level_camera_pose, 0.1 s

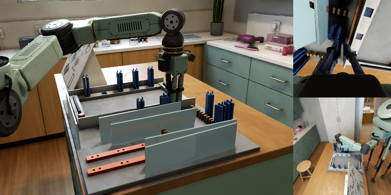R 78 327 811, 1 100 -1, -54 1 84, 18. Base. Camera 405, -1 37 93, 100 3 0
R519582453501600499446501584018 B500500500

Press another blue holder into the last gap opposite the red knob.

R520581453501600499446501584000
